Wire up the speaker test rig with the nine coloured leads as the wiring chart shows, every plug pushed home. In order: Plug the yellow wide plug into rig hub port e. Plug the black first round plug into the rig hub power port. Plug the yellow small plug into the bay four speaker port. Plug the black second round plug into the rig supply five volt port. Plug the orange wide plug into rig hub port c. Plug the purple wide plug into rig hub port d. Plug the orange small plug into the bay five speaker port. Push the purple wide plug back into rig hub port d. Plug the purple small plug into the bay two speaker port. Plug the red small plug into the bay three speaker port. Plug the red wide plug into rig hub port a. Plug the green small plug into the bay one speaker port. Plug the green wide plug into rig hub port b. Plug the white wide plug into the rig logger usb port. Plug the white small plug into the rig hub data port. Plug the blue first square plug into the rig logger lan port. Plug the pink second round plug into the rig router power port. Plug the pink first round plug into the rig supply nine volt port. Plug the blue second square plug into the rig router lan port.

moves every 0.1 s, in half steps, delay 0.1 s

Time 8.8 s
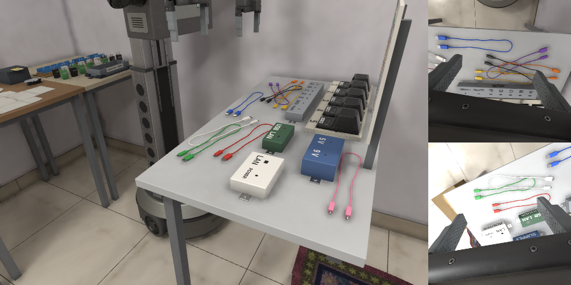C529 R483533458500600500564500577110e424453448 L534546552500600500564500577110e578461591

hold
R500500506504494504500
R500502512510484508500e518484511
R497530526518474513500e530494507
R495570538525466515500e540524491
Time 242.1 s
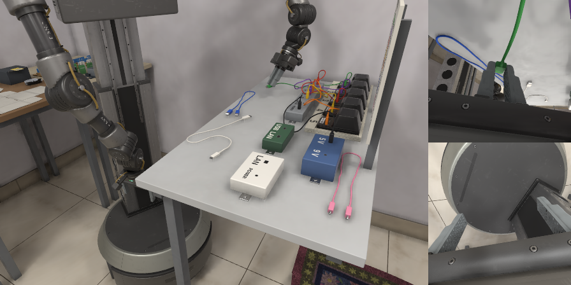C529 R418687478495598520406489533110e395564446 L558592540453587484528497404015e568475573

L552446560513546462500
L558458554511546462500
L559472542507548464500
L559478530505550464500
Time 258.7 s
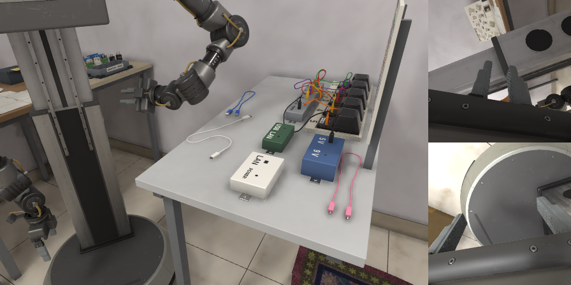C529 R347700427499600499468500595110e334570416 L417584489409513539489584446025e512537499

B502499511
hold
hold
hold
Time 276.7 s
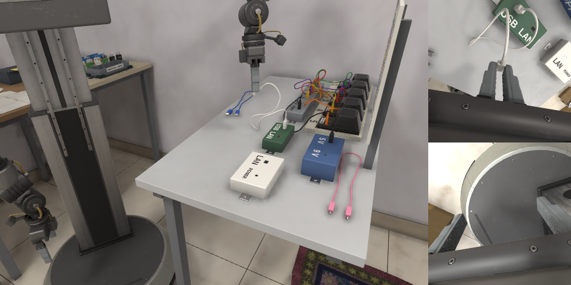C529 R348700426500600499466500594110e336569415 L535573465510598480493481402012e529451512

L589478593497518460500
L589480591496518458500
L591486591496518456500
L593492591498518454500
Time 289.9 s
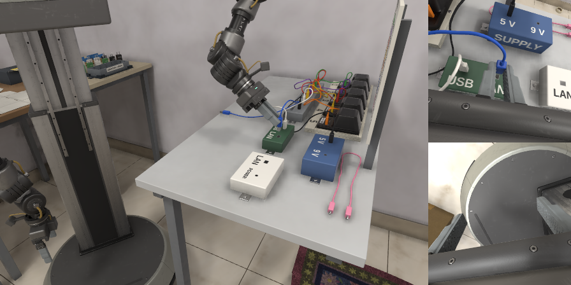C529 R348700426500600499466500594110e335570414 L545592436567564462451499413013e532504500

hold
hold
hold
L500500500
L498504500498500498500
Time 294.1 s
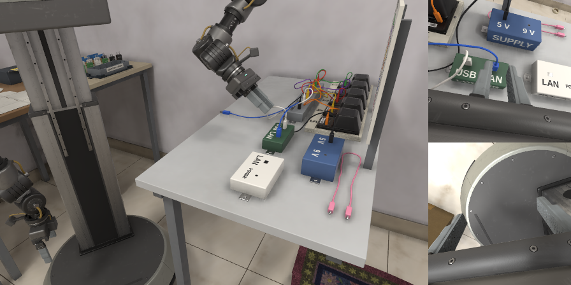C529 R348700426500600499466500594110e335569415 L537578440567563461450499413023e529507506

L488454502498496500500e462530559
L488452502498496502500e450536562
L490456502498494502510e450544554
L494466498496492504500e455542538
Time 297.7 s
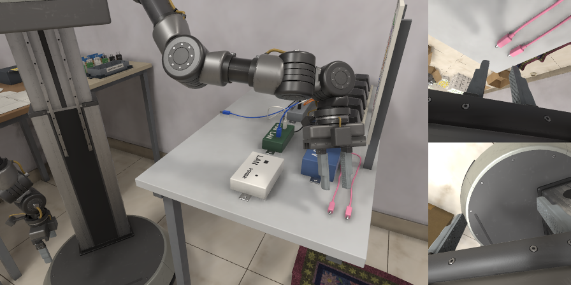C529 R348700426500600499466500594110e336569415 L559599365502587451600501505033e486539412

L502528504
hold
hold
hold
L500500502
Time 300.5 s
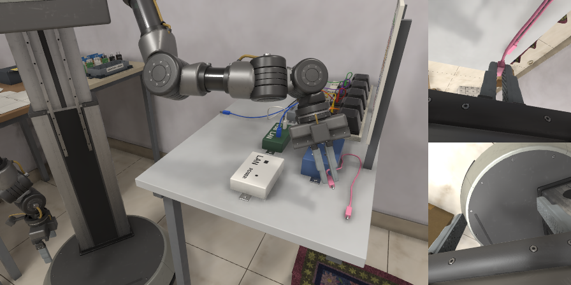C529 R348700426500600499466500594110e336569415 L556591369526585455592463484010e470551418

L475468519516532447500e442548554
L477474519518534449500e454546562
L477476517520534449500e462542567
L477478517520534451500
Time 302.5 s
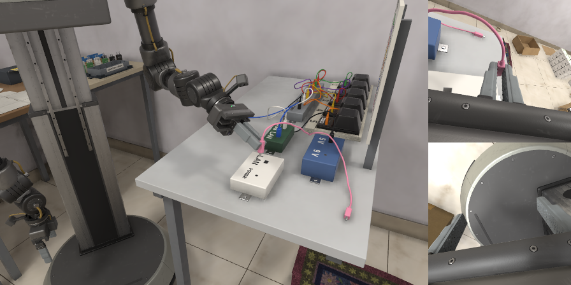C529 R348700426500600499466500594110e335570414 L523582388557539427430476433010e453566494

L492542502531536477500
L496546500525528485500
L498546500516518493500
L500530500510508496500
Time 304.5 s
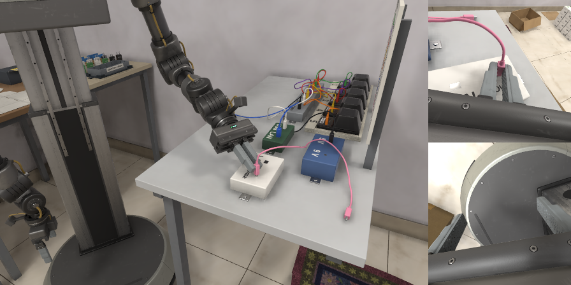C529 R348700426500600499466501594110e336569415 L522598388546545423414500449010e464563500

L500526498
L502502498502500502500
hold
hold
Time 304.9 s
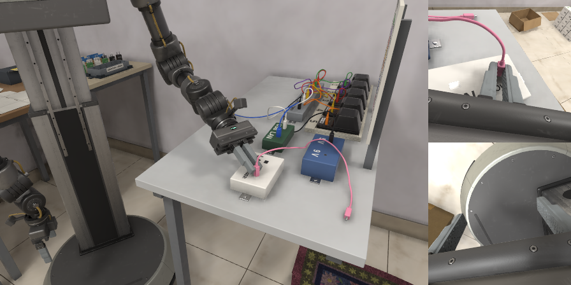C529 R348700426500600499466501594110e336569415 L522598388546545423414500449010e464563500

hold
hold
hold
L500500498
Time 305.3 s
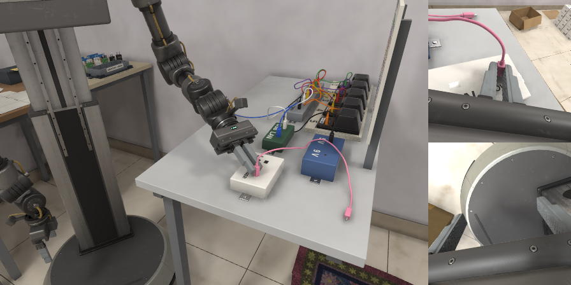C529 R348700426500600499466501594110e336569415 L522598388545546423414500449010e464563500

L500498498
hold
hold
L500498498500500500510
hold
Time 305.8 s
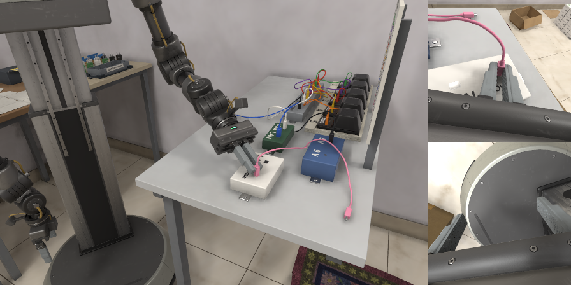C529 R348700426500600499466500594110e336569415 L522598388545546424414500449010e465563500

hold
hold
L498486506500498502500
L493460516498494508500
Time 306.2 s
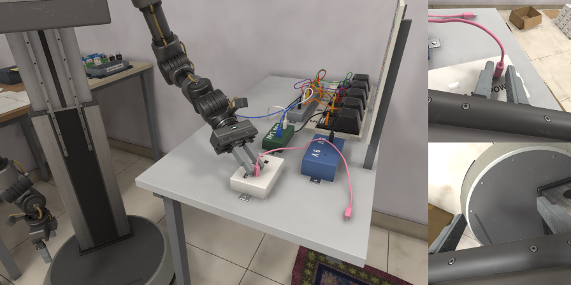C529 R348700426500600499466500594110e336569415 L522598388545546424414500449020e465563500

L493438520493484516500
L495432520489472528500
L504438512487462538500
L514448504487458542500
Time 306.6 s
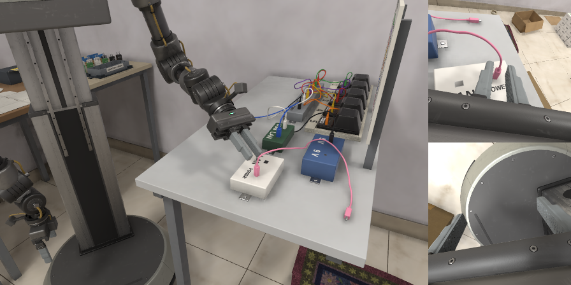C529 R348700426500600499466501594110e336569415 L521587392549549427422486438020e462563501

L522460497485458541516e486518447
L528468491485458541500
L533476485487456542500
L537480481487458542500
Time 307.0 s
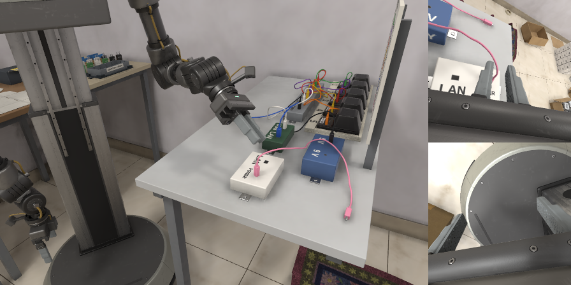C529 R348700426500600499466500594110e336569415 L525579391553556437451460423031e460566490

L539486477487458542500
L543488476487458540500e505510404
L545492474487458542500e494508388
L545494472485458539500e496500384
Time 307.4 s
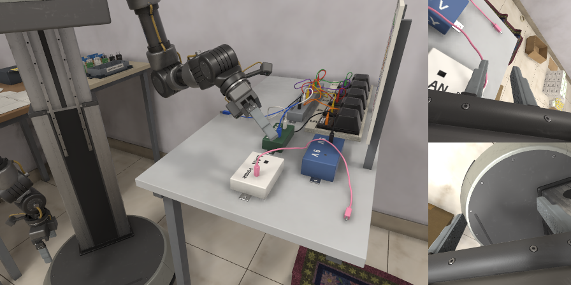C529 R348700426499600499466500594110e336569415 L533576387553565446487443419036e462568472

L547496470485456541500
L545498468487458542500
L547500466487458540500
L549504466487458540500
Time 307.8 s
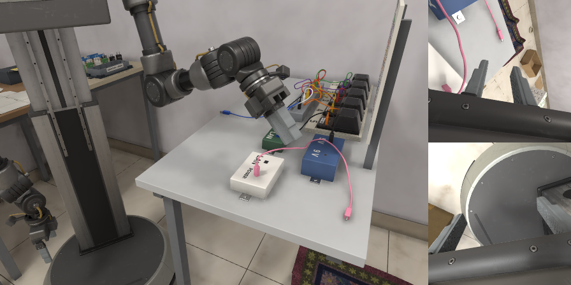C529 R348700426500600499466500594110e336569415 L541576381549573453522437425036e462567455

L549506468487458540500
L547508466485458541500
L545510466485458541500
L543514466487458542500
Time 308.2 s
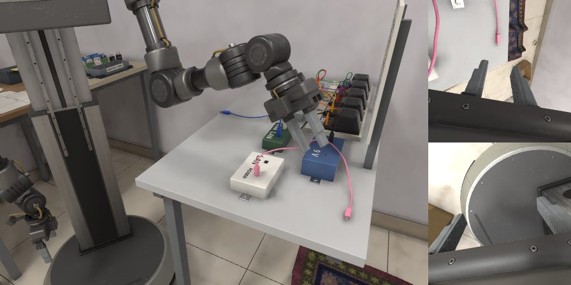C529 R348700426500600499466500594110e336569415 L552577374538582458562443446036e472560436

L541516467487458540500
L541520469487458540500
L537524469487458540500
L535528471487458540500
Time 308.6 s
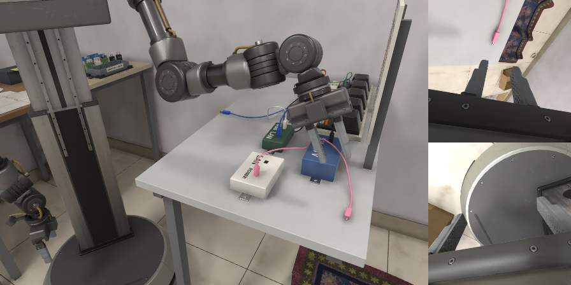C529 R348700426500600499466500594110e336569415 L560581367527587459588460473036e480551425

L529536473485458541500
L525542477485458541500
L519554481487460538500
L512564488489464534500
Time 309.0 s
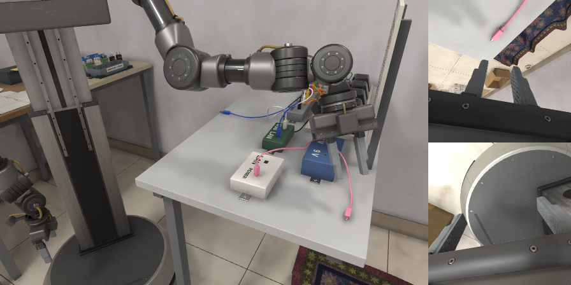C529 R348700426500600499466500594110e336569415 L565587362515588456598483499036e486544418

L506568492491474524500
L502560496496486512500
L500542498
L500520502
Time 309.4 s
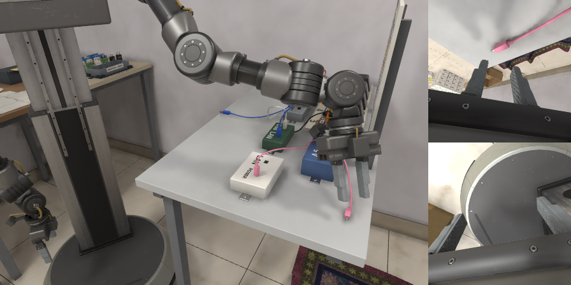C529 R348700426500600499466500594110e336569415 L567601360508588452598501518036e493538416

hold
hold
hold
L496514498500506500500
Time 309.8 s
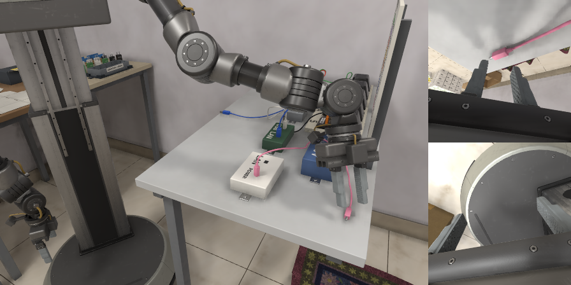C529 R348700426500600499466500594110e336569415 L567603361509588452598500518036e493538416

L494526498500510500500
L496532498
L498528500
L500518500
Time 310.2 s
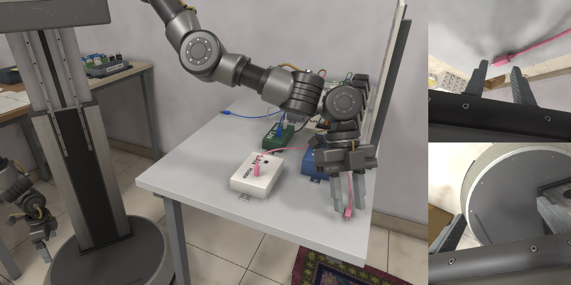C529 R348700426500600499466500594110e336569415 L566607360507588452599500514036e495537418

hold
hold
L500498500500500500464
hold
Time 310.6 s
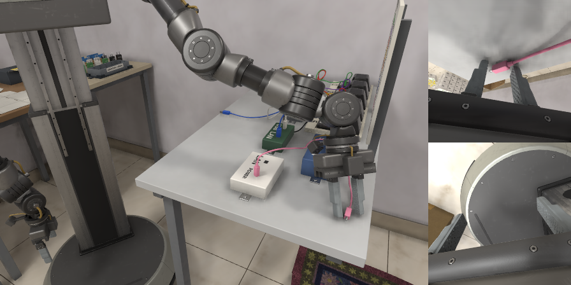C529 R348700426500600499466500594110e336569415 L566609360507588452599500514036e496537418

L500500500
hold
hold
hold
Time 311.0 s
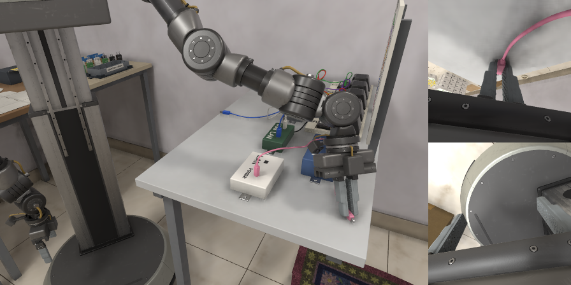C529 R348700426500600499466500594110e336569415 L566609360507588452599500514010e496537418

hold
hold
L500478502508506494500
L502454506516512489500
L502438510523520477500e474518497
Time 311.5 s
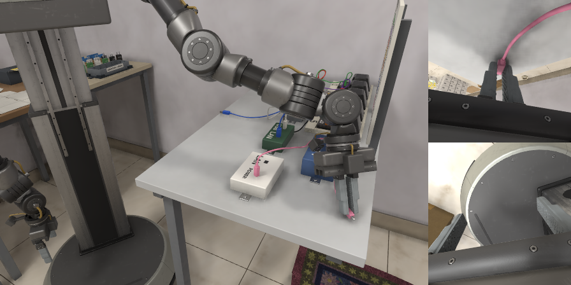C529 R348700426499600499466500594110e336569415 L567605361508590456599496510010e494538418

L501440516527526469500e474526511
L503446520529530459500e473540529
Re498500498 L505452524528530455500e478548547
L503460524524530453500
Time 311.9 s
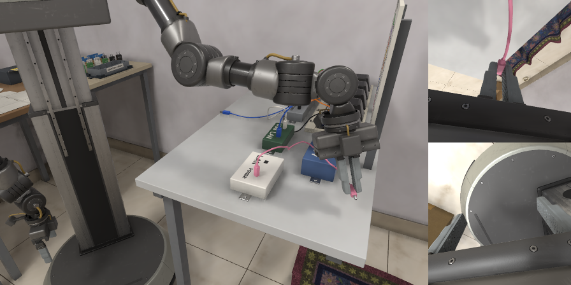C529 R348700426500600499466500594110e336569415 L567595364522593469596475492010e490543420

L505462526522532453500
L505466526520534453500
L505468528522536455500
L503472526522536457500
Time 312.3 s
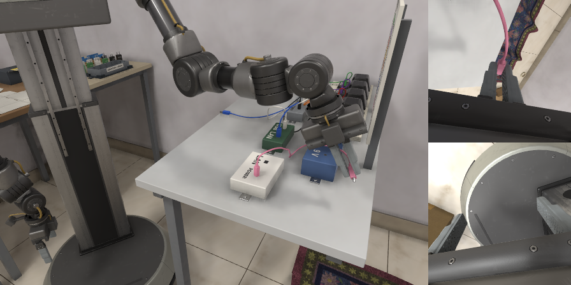C529 R348700426500600499466500594110e336569415 L568587369547585476577447464010e489553437

L503474526523538459500
L501476528523538461500
L501476528523540461500
L501478530525540463500e529498581
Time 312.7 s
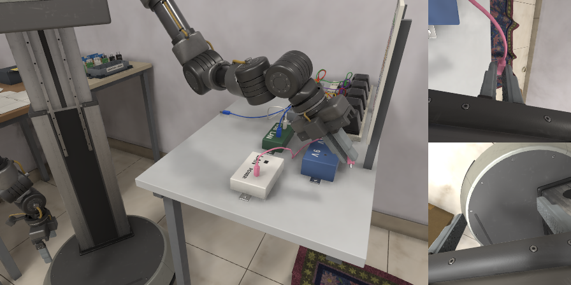C529 R348700426500600499466500594110e336569415 L568582374561575475552439441010e493555449

L501478532527540465500e533492579
L499480536529540465500e537484581
L499484540529540465500
L498486544531538467500
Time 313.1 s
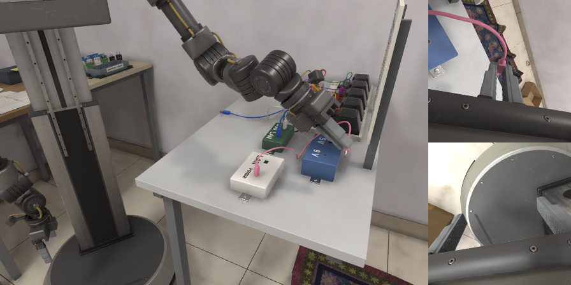C529 R348700426500600499466500594110e336569415 L568578380570565470518444419010e500553465

L500488552533538469500
L500492562535538469500
L498500570535536469500
L500514570535536467500
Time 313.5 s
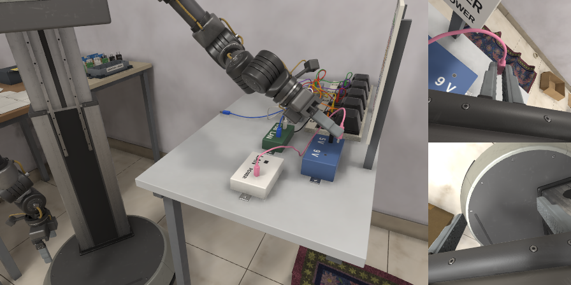C529 R348700426500600499466500594110e336569415 L567576391575556465485463408010e508546483

L500528564535534467500
L501542542533534471500e517468539
L501548518529532475500
L500550502521524485500
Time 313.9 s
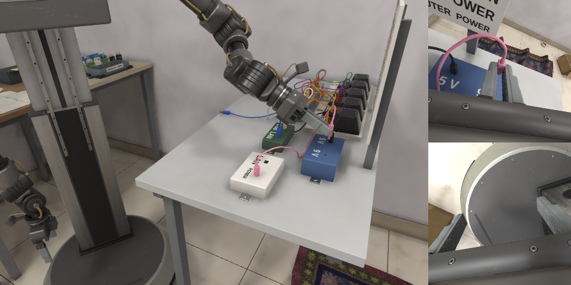C529 R348700426500600499466500594110e336569415 L567584402577549458455494411010e515535497

L498546498512514492500
L498528498
hold
L500500500
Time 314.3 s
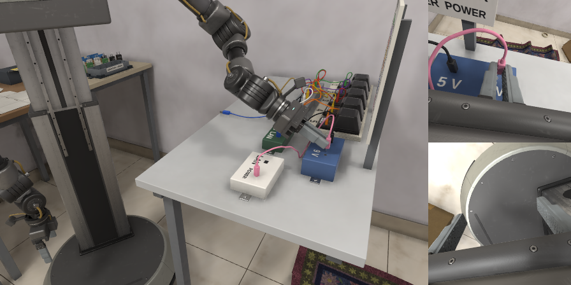C529 R348700426500600499466500594110e336569415 L567590402576548456450500413010e514536496

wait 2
L500502500
L500506500
L500510500500500498500
L500512500
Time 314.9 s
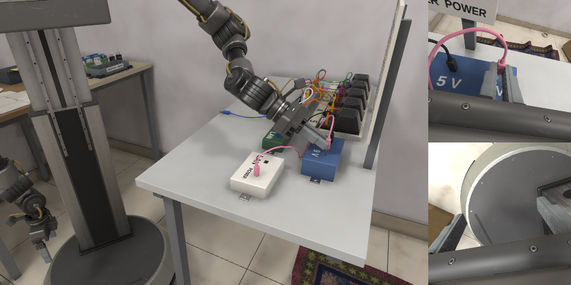C529 R348700426500600499466500594110e336569415 L567591402576548456450500413010e514537495

L498512500
L498512500
L498512500
L500512500
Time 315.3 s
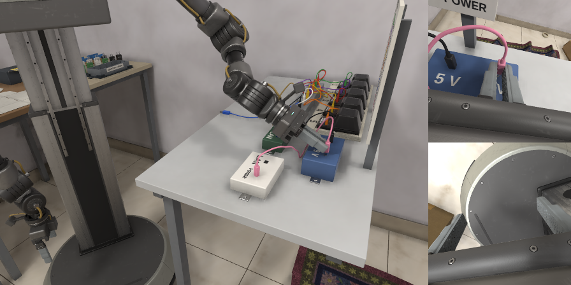C529 R348700426500600499466501594110e336569415 L567593402576548456450500413010e513538495

L502516498
L502518500
L502522500
L502524500
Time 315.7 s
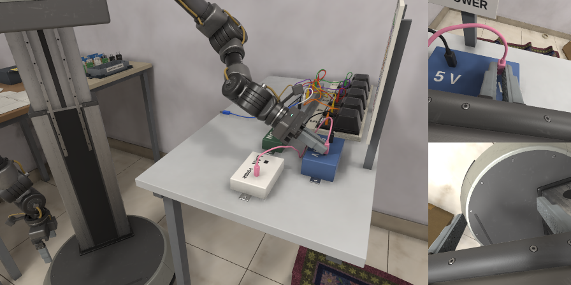C529 R348700426500600499466501594110e336569415 L567594402577546456450500413010e512539494

L502526498
L502528498
L502504498500500502500
L502504498502500502500
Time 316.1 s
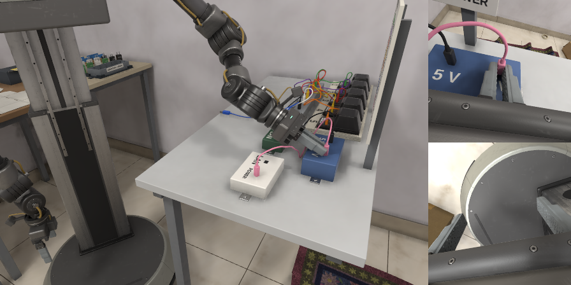C529 R348700426500600499466501594110e336569415 L567595402577546456450500413010e511540493

hold
hold
hold
hold
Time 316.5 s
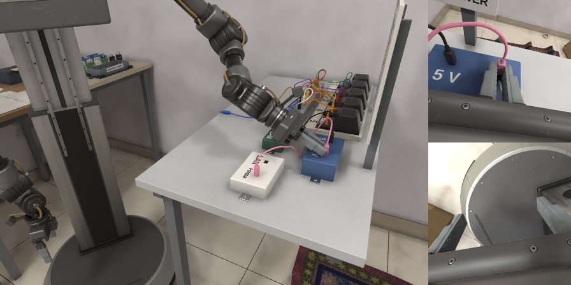C529 R348700426500600499466501594110e336569415 L567595402577547456450500413010e512540494

L502502498
L502500498500502502500
hold
hold
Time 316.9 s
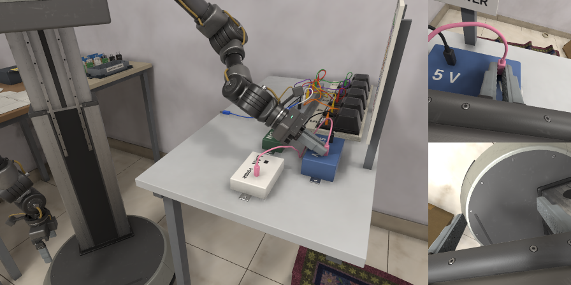C529 R348700426500600499466501594110e336569415 L567595402576548456450500414010e512539494

hold
L502500500500500500510
hold
hold
hold
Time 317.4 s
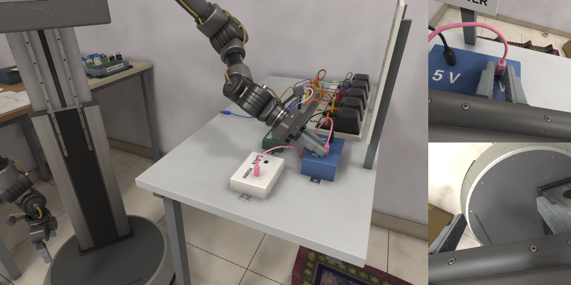C529 R348700426500600499466500594110e336569415 L567595402576548456450500414020e512539494

L494484502
L484458507
L473430517502500504500
L463410527508498510500
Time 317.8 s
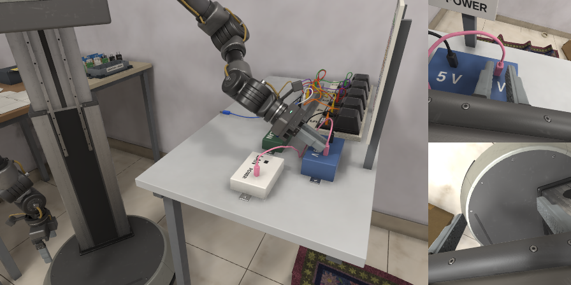C529 R348700426499600499466500594110e336569415 L565588403576548456450500413020e514535498

L461414529509498514500
L469436523509498514500
L477458519507498514500
L481466517508498512500
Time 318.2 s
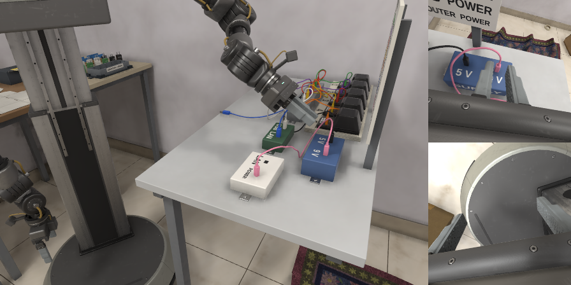C529 R348700426500600499466500594110e336569415 L558575408571558460451500413020e520524505

L479466517508500512500
L479468517508500512505
L479474519506498512500e490516496
L483482523508496512500e497524480
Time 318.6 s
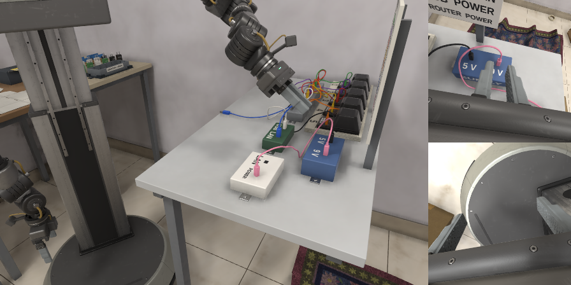C529 R348700426500600499466500594110e336569415 L554568411567565463451500413024e520522507

L485486523508496512500e503520460
Re500500502 L485486521508498512500e524496449
L485486521508498512500e550450450
L487484522508496512500e566410454
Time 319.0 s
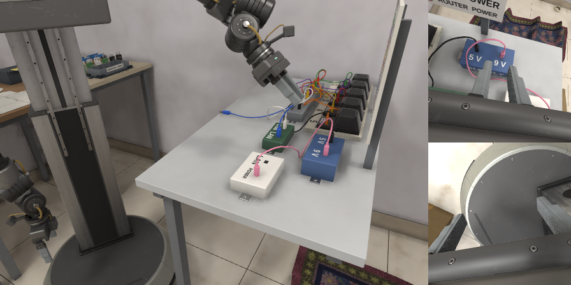C529 R348700426499600499466500594110e336569415 L551565415562571466452500412025e524520500

Re500500498 L489484526510494512500e565390462
L485484537511494516500e557380470
L476484551513492522500e547378482
L470482561515492527500e530386497
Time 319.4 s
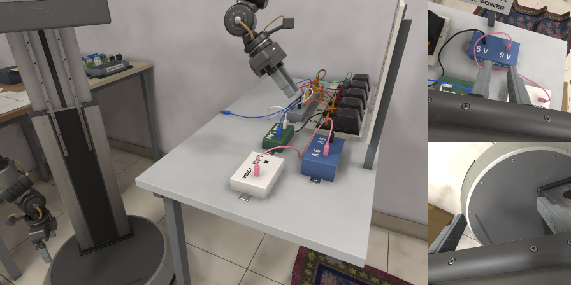C529 R348700426500600499466500594110e336569416 L547562422556578473455501411025e535498494

Re496500496 L466486567515492529500e516406513
L455488584519490537500e503418536
L444494604522490545500
L440502616522492549500
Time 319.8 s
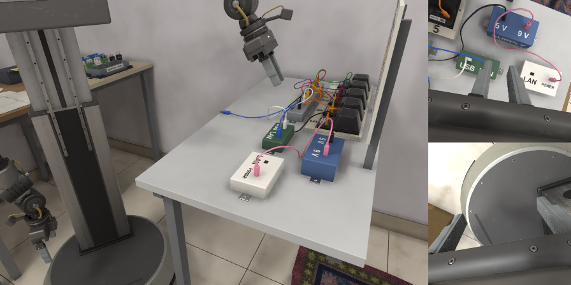C529 R348700426500600499466500594110e337569416 L539559437538591485460502408025e536481500

L440512618522494549500
L440518616520496549500
L442524612520498549500
L446532612520502549500
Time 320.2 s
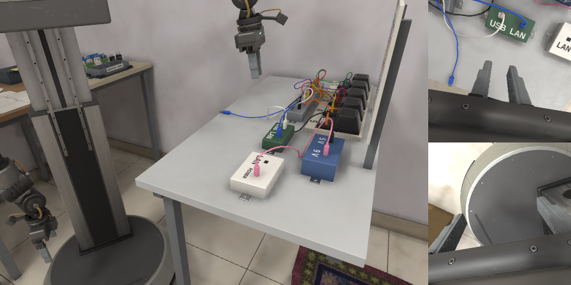C529 R348700426500600499466500594110e337569416 L527562460508600500463502407025e531465513

L448538610518506549500
L450544610518508549500
L454548606518508547500
L456556603522510547500
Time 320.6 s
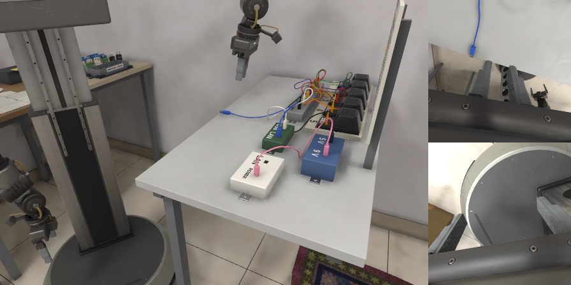C529 R348700426500600499466500594110e337569416 L517571481476596512458501409025e529461516

L461564595522512547500
L465578585524514547500
L473588573524512545500
L480590549523508539500
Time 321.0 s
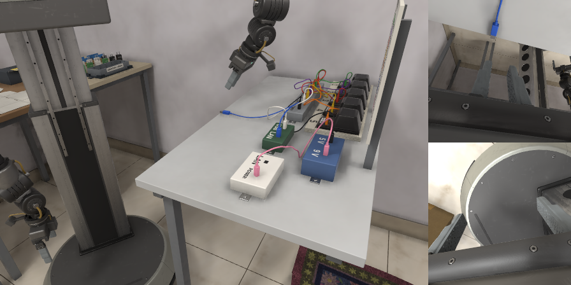C529 R348700426500600499466500594110e337569416 L511586498449581529450500413025e533477509

L487586530517504529500
L494574512511502516500e500596454
L498556504e499560466
Re496500496 L500532498
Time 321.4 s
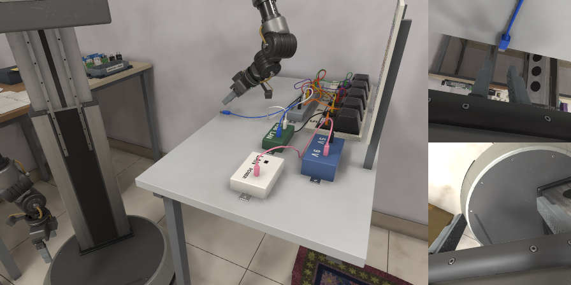C529 R348700426499600499466500594110e336569415 L509600502439570536449500414025e534497500

hold
hold
hold
hold
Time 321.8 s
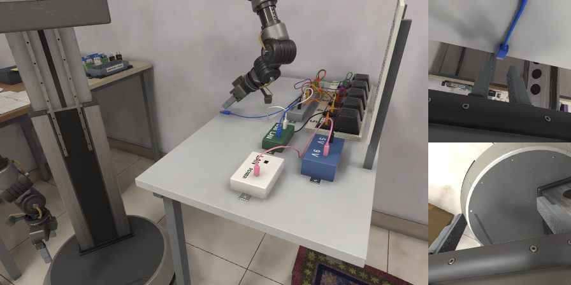C529 R348700426500600499466500594110e336569415 L509602502439570537449500414025e534498499

L500514500
L500528500
L500534500498500500500
L502530500
